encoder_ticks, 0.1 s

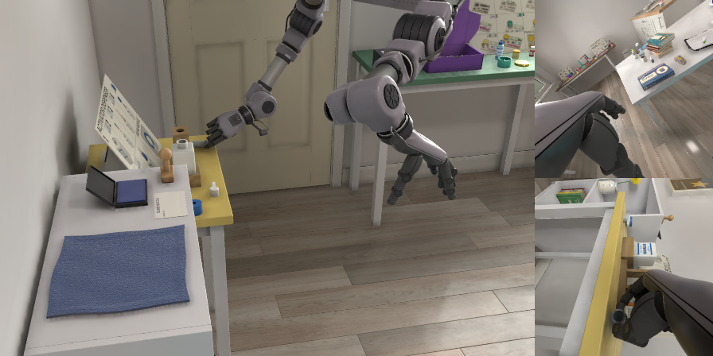R joints -29 30 67 -134 -29 118, 291 -495 763, 42 -70 -58, 90 39 20, 10, tips 15 28 124, 22 61 126, 5 43 74, -11 40 66, -27 38 60. L joints 66 7 20 -22 -113 137, 589 424 1050, 3 1 -100, 84 -55 2, 96, tips 15 12 123, 26 -105 124, 5 -106 125, -16 -106 122, -40 -102 103. Torso joints 643. Base. Camera 1532 889 1649, -65 -59 -48, -67 74 -1
1714,2384,2806,528,1723,3394,10,15,28,124,22,61,126,5,43,74,-11,40,66,-27,38,60,2794,2123,2281,1799,763,3605,96,15,12,123,26,-105,124,5,-106,125,-16,-106,122,-40,-102,103,643,0,0,2048

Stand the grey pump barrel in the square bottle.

1714,2384,2806,528,1723,3394,0,18,49,117,21,43,118,5,43,71,-11,40,63,-27,38,58,2793,2123,2281,1799,763,3605,96,15,12,123,26,-105,124,5,-106,125,-16,-106,122,-40,-102,103,643,0,0,2048
